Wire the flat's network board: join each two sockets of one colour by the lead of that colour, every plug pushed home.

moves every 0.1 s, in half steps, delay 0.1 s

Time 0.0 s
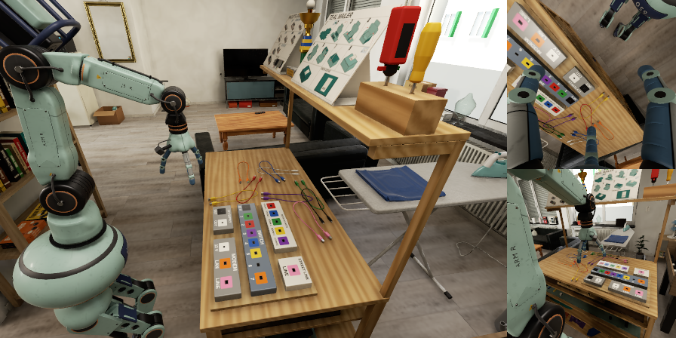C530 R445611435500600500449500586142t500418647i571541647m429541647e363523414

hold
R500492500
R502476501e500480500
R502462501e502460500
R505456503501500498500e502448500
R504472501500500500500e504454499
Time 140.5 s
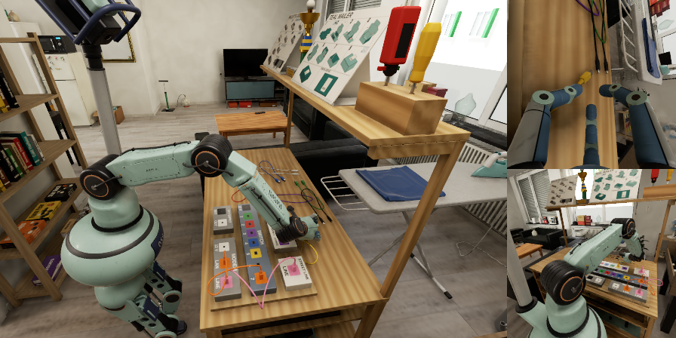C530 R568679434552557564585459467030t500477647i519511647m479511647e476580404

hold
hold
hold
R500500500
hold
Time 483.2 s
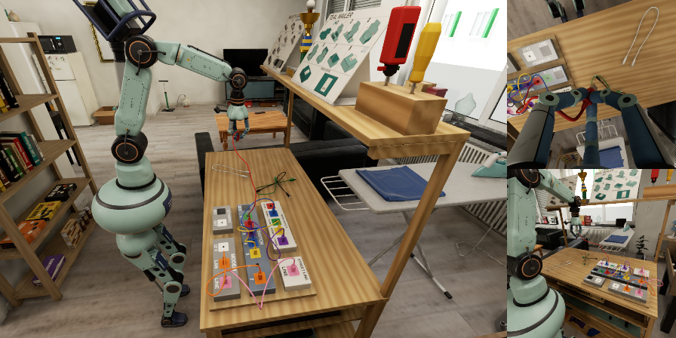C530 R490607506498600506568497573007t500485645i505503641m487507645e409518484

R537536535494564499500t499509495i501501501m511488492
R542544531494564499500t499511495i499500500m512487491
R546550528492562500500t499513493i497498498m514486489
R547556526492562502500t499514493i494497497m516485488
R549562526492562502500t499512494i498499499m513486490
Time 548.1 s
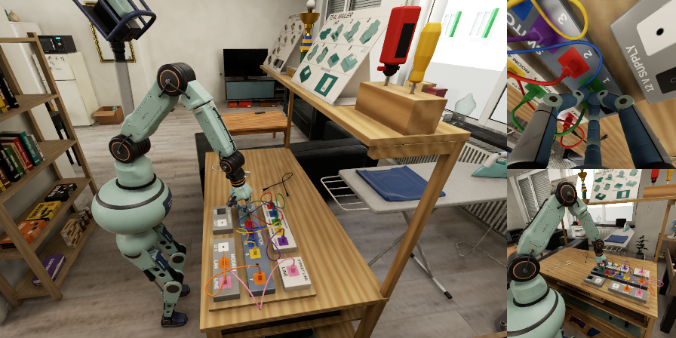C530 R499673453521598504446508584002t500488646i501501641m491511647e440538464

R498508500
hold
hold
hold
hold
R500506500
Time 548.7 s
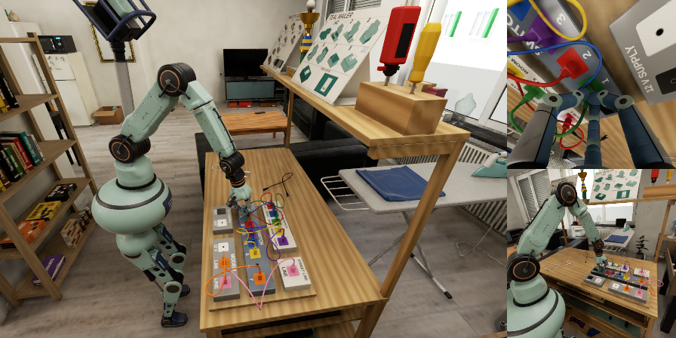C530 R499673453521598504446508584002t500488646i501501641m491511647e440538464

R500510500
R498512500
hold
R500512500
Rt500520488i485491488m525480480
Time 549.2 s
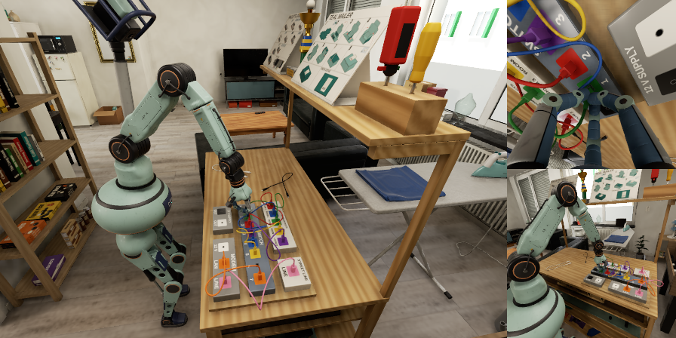C530 R499673453521598504446508584002t500488646i501501641m491511647e440538464

R502512500m525479479
Rt500521488
R502514500m526479479
hold
hold
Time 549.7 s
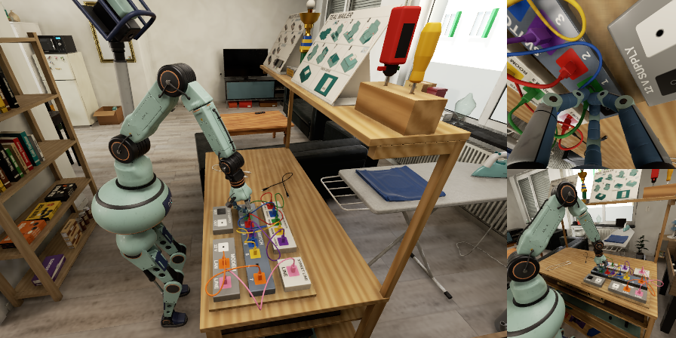C530 R499674453521598504446508584002t500489646i501501641m491511647e441538464

R502512500
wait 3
R500516502
hold
R502516500
R502516500
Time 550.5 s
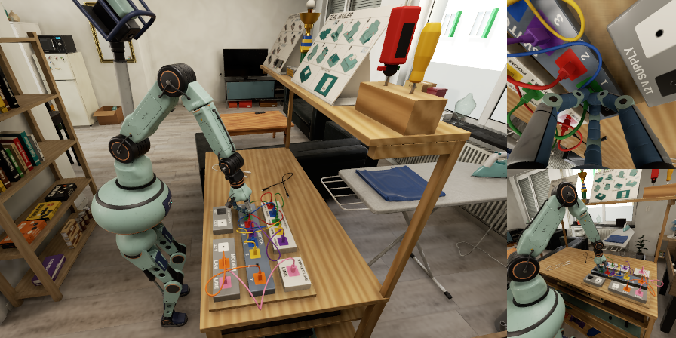C530 R498674453521598504446508584002t500489646i501501641m491511647e441538464

R502516501
R502518501
hold
hold
hold
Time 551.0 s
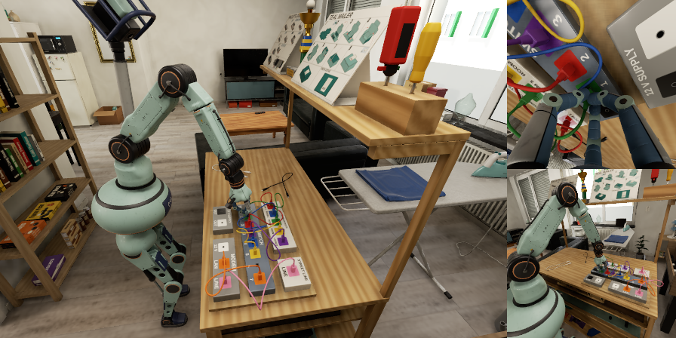C530 R498675453521598504446508584002t500488646i501501641m492512646e441539464

R502504501t500518489i488493490m523482482
Rt500507495i498501498m506490493
R508496506498496509500t500495501i511508505m491498501
R512486506495492515500t500491502i516511506m485501503
R513482503496492517500t500491501
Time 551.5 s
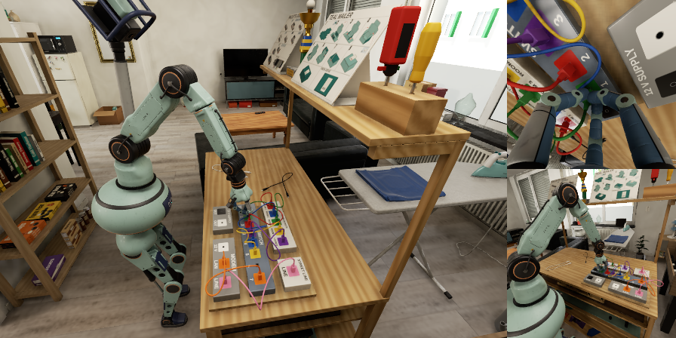C530 R499673454513599503442506581014t500483646i512506645m492512645e442539464

R515484501496492517500t500493501i508506503m486500503
R510486500494492520500t500497500m493498501
R508488500496492519500t500501500m497498500
R506492501
R502498501499498504500
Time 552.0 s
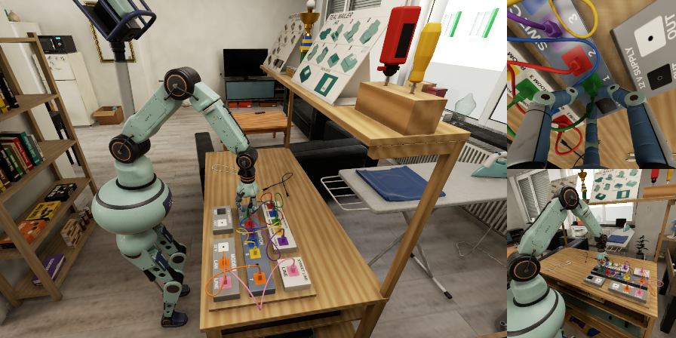C530 R501670454500600500437500578024t500480646i517510646m482510646e444542466

R500500500
Rt500504500i496498500m504498500
hold
Rt500504500i496498500m504498500
Rt500504500i496498500m504498500
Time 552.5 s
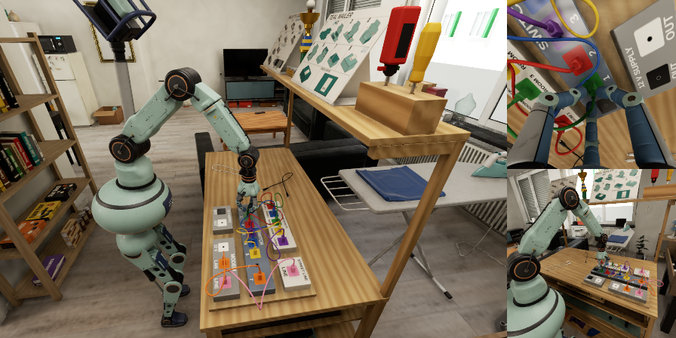C530 R501670453499600500437500578016t500484646i513508647m486508646e445542466

Rt500504500i496498500m504498500
Rt500504500i496497500m504498500
Rt500504500i496497500m504497500
Rt500504501i500499500m504497500
Rt500504500i500500499m505497500
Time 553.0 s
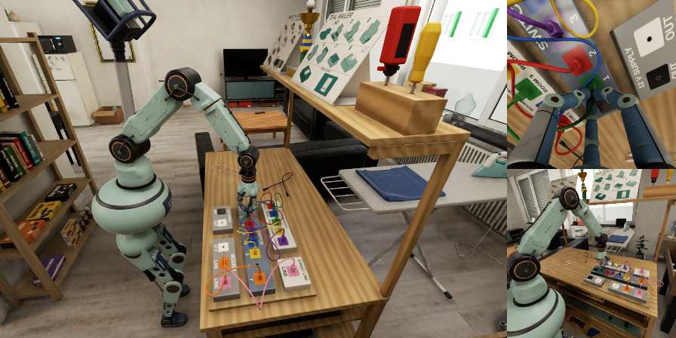C530 R501670454499600500437500578005t500491646i510505647m491505647e445542466

Rt500505500m500500499
Rt500505497i492496496m507496496
Rt500513492i480489489m518490488
Rt500520486i472484479m527484479
Rt500516490i477487484m523487484
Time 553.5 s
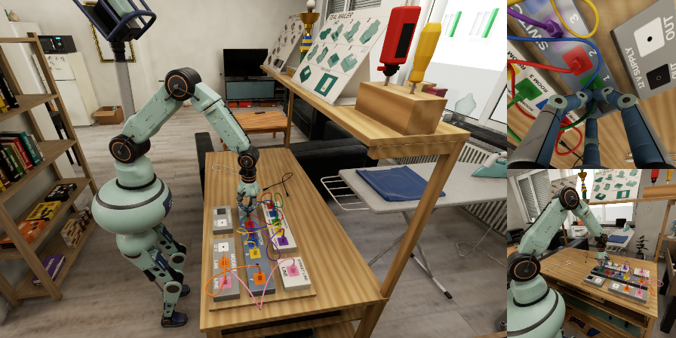C530 R501670454499600500437500578000t500494646i509505646m492503646e445542466

Rt500515491i478488485m521489485
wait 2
R500504500
R500508500
R500514498t500516490i477487484m522489484
R500518498t500518488i475486481m525487481
R500520498t500520487i472484479m527486479
R498520500t500520486i471484477m528486477
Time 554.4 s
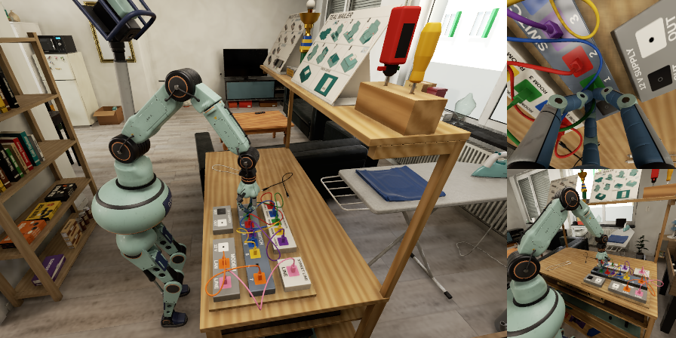C530 R501672453499600500437500578000t500496644i508505645m492498645e445543466

R501520504i472484479m528490479
R501522504t500519488
R501524504
hold
hold
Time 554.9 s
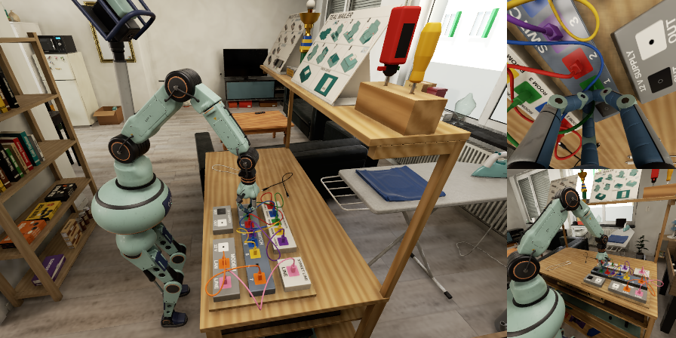C530 R501672452500600500437500578000t500496644i506504644m493496644e446543465

hold
Rt500518488
R504524507
Ri476485480
R505506503t500516490i479486483m524491483
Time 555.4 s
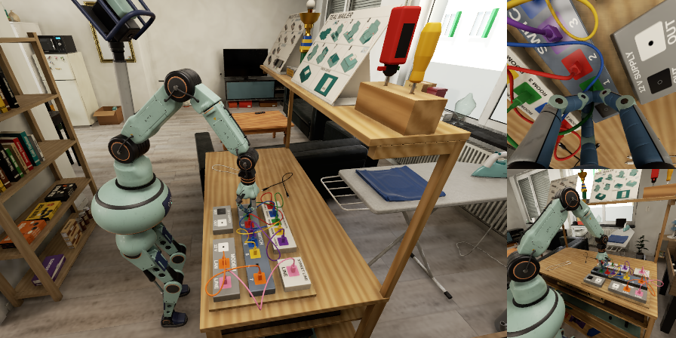C530 R501672452500600500437500578000t500496644i504504644m491495644e445543465

R504510507t500506496i489492493m514497492
Rt500493501i504500501m500505500
R504506507t500489502i509503502m494509502
R506498507t500488502i512506503m493510502
R503488503i511507503m493509502
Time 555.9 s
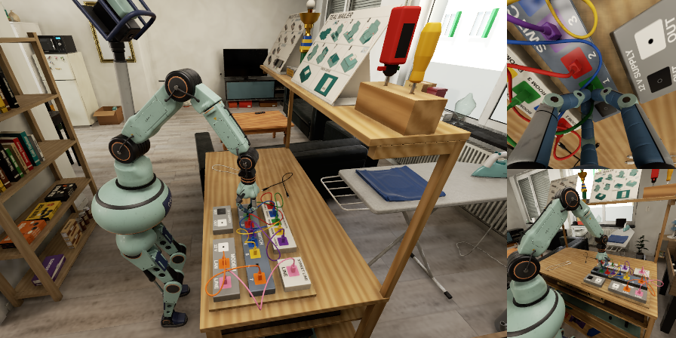C530 R501672453499600500437500578011t500486646i512506646m486501645e445543466

R500480500t500493500i509506501m496509501
R498476499t500496500i503503500
R500468500t500495500i502502499m498505500
R500458500i501501500
R500450500
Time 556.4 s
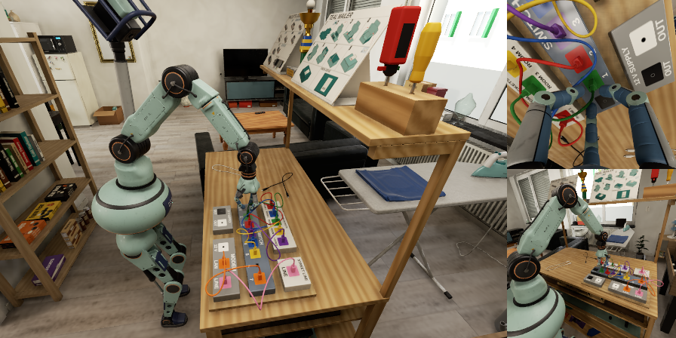C530 R501664453499600500437500578028t500478646i519511646m481511646e441538467

R500440500m499501500
R500438500
R498438500
R498446500
R500454500
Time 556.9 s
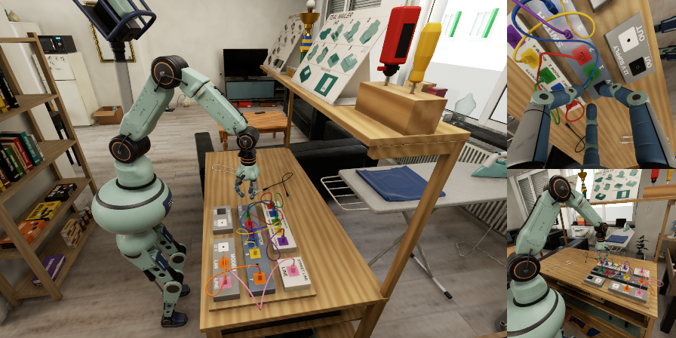C530 R501647453500600500437500578029t500477646i520512647m481511646e433531468

R500466500
R500476500
R500488500
hold
R500500500
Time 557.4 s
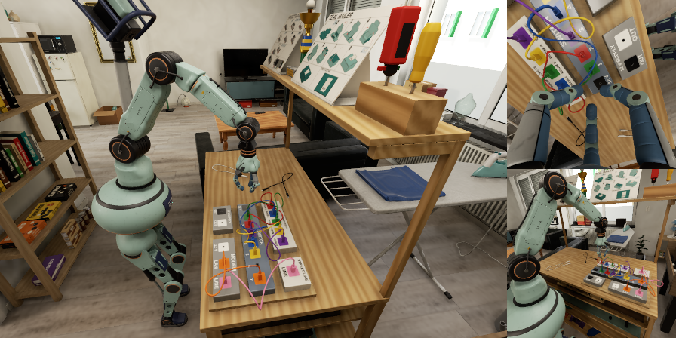C530 R501641453499600500437500578029t500477646i520512647m480511646e431529469

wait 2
Rt500497501i503501501m497501501
Rt500483505i515508505m485508505
Rt500466505i533519505m467519505
Rt500452501i543525500m457525500
Rt500457495i537521495m463522495
Ri522513494
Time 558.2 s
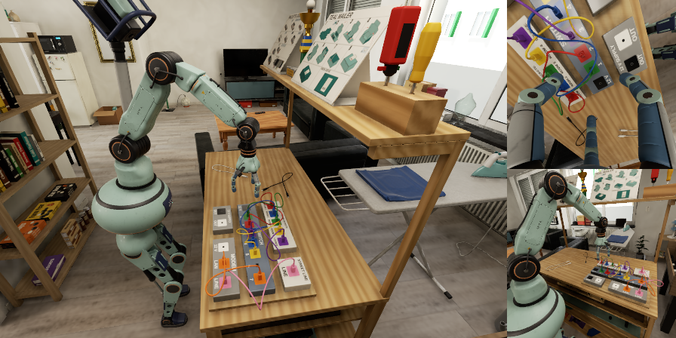C530 R501642453499600500437500578126t500428650i561535650m439535650e431529469

hold
hold
hold
Rt500501500
Rt500501500
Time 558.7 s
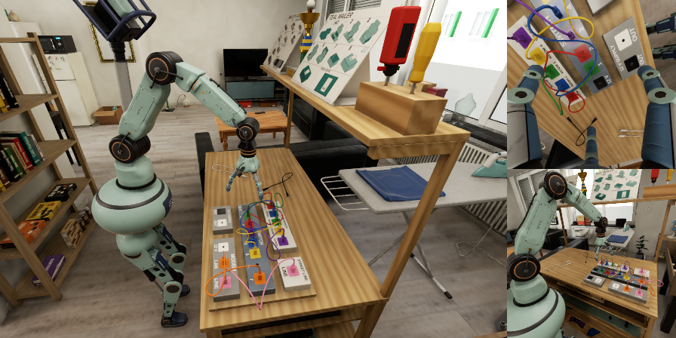C530 R501642453499600500437500578142t500417646i570541647m429541647e431529469

R499498513498494500500t500513500i490494500m510494500
R495498532496486501500t500513500
R490498556492474502500t500511500i491495500m510494500
R486498573488460503500t500507500i491495499m509494499
R485500586486450503500t500505500i491495500m510494500
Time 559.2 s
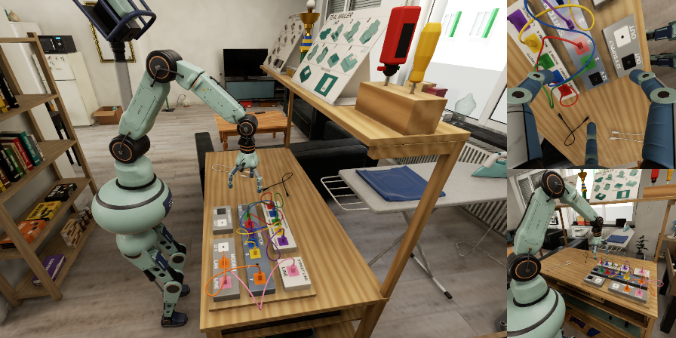C530 R499641466499600492420504560115t500434647i556533647m444532647e429528474

R484500590484444504500t500505500i491494500m510494500
R484500588482442504500t500506500i490494500m511494500
R483500584480440503500t500507500i490494500m510494500
R484500582482440500500t500508500i490494500m510494500
R486500579482440500500t500508500i490494497m511494495
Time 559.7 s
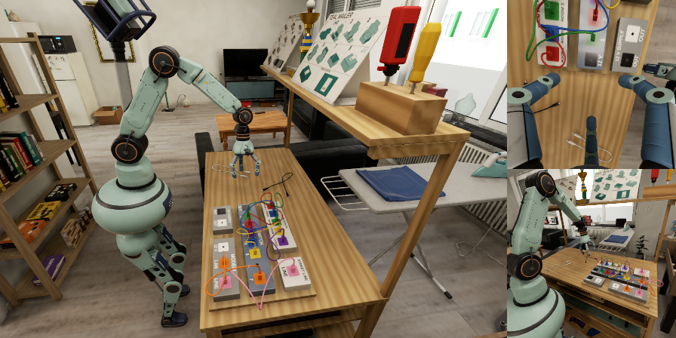C530 R495641489506597475401508508085t500444647i542524647m459523646e425526487

R485502575482442500500t500508500i490494493m511494492
R485502575482442500500t500508500i490494489m512493487
R486500573482442500500t500510498i489494488m510494490
R484502573481440498500t500512493i490495492m509495494
R484504573483440498500t500512490i490495497m508496498
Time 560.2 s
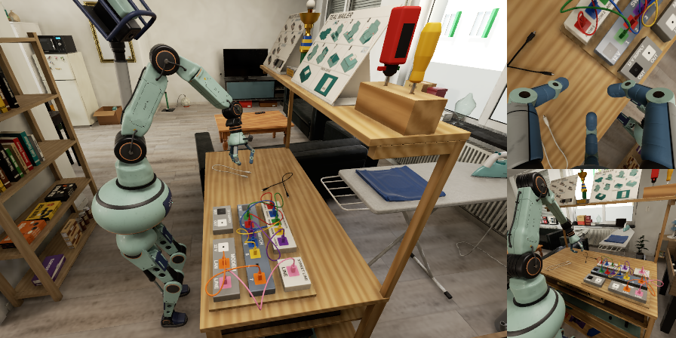C530 R491641508522592466410506458052t500458644i526515633m475514633e420525497

R485504575483440498500t500512488i495497499m505497499
R487508575481442498500t500511492i496497500m503498500
R487514577481442498500t500508496
R488524579479442499500t500506499
R486534581479440499500t500505500i499500500
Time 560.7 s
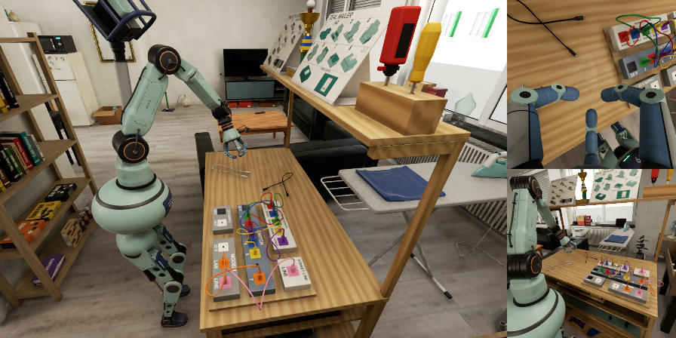C530 R488644529542585467446494416032t500474633i520511633m480511633e418527508

R488548581478442501500t500495502i497498499m503498499
R490562582478444503500t500502500i499500500m501500500
R493574578478450503500m499500500
R495578567482460504500i501501500m499501500
R498576554487472505500
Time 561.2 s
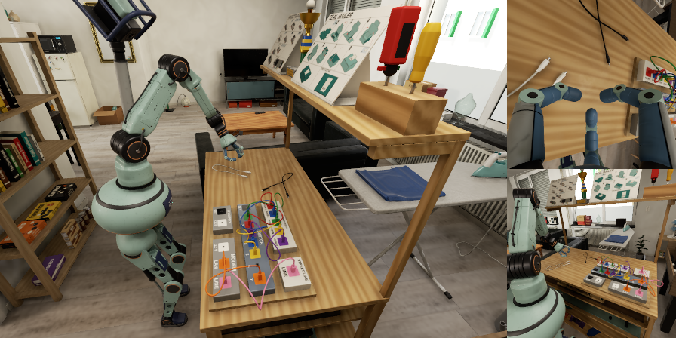C530 R485661550554580474491474404029t500477633i519511632m481511632e422539525

R501568539493484504500
R500554527
R500538516499498502500
R500522510
R501512506
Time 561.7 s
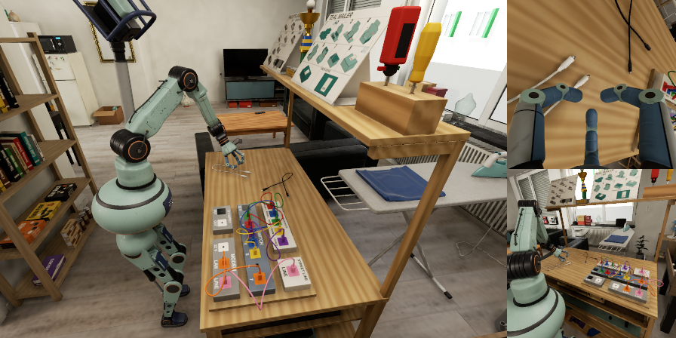C530 R485674557554580474499470405029t500477633i520511632m481511632e426550534

R500506502
hold
hold
hold
R508512498500500502500
R518524496503500503500
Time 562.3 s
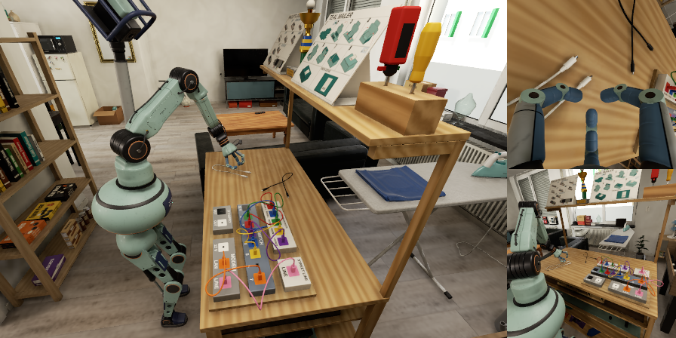C530 R486676557554580474499470405029t500477633i520511632m481511632e427551535

R523534493503500505500
R527540492504502507500
R525544492
R521542491503500503500
R515532492
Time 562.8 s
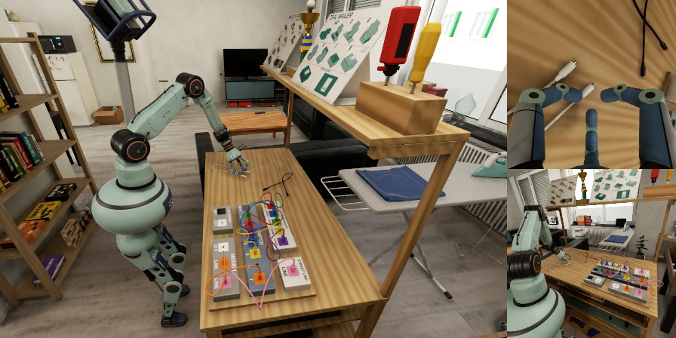C530 R492686556550583476500472404029t500477633i520511632m481511632e434559535

R511522495
hold
R500504500
hold
hold
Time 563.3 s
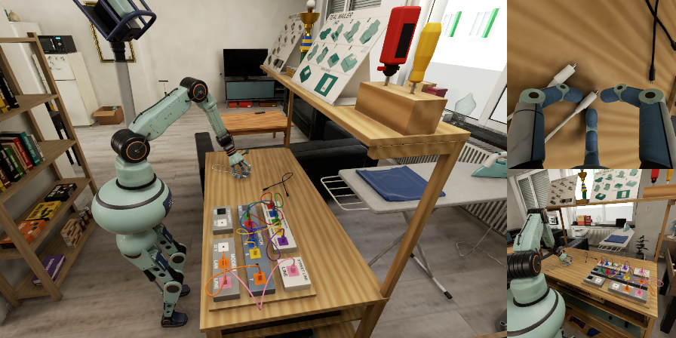C530 R493690555549584476500473404029t500477633i520511632m481511632e435561535

hold
R500504500
R500508500500502500500
R502510500
R502510500
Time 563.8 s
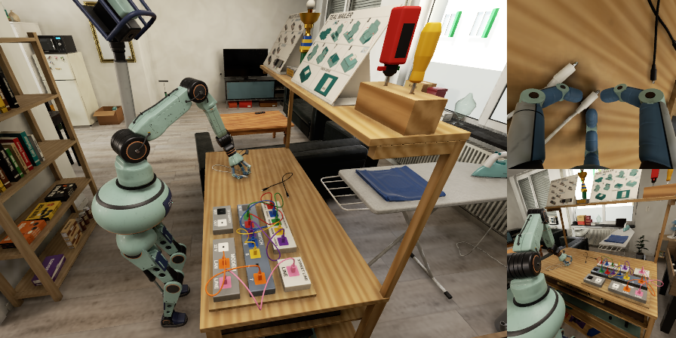C530 R493691555549584476499473404029t500478632i520511632m481511632e436562536

R500500498
R500498498
Rt500499501
hold
hold
